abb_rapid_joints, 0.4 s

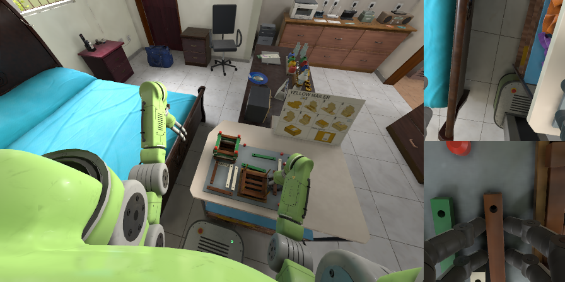R joints 8 -24 54 71 136 126 38, 432 -241 26, 0 1 -100, 1 100 1, 15, tips 19 -15 147, 18 16 147, -18 18 147, -18 -15 146. L joints 21 -16 92 39 114 155 -167, 470 347 214, 0 0 -100, 18 -98 0, 126, tips 18 74 147, 18 -74 147, -18 -74 147, -18 74 147. Torso joints 748. Base. Camera 102 21 785, 56 16 -81, 27 -96 0
T_ROB_R: MoveAbsJ [7.5,-24.1,54.3,71.2,135.8,126.2,38.4], vmax, fine, tool0;
T_ROB_R: g_MoveTo 14.8;
T_ROB_R: Set_thumb [18.7,-14.7,146.8];
T_ROB_R: Set_index [18.4,16.1,146.8];
T_ROB_R: Set_middle [-18.4,17.9,147.1];
T_ROB_R: Set_ring [-18.4,-14.6,146.3];
T_ROB_L: MoveAbsJ [21.0,-16.0,92.2,39.4,113.9,155.1,-166.6], vmax, fine, tool0;
T_ROB_L: g_MoveTo 126.1;
T_ROB_L: Set_thumb [18.4,74.0,146.6];
T_ROB_L: Set_index [18.4,-74.1,146.5];
T_ROB_L: Set_middle [-18.4,-74.1,146.5];
T_ROB_L: Set_ring [-18.4,74.1,146.5];
Set_torso [748.0];
Set_base [0.0,0.0,0.0];

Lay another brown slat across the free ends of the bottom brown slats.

T_ROB_R: MoveAbsJ [7.4,-24.7,55.7,71.3,134.5,127.9,37.4], vmax, fine, tool0;
T_ROB_R: g_MoveTo 0.0;
T_ROB_R: Set_thumb [18.7,-0.5,139.9];
T_ROB_R: Set_index [18.4,-5.3,136.6];
T_ROB_R: Set_middle [-18.4,-4.6,137.6];
T_ROB_R: Set_ring [-18.4,6.4,136.3];
T_ROB_L: MoveAbsJ [21.0,-16.1,92.3,39.4,113.9,155.1,-166.6], vmax, fine, tool0;
Set_base [0.1,0.0,0.0];
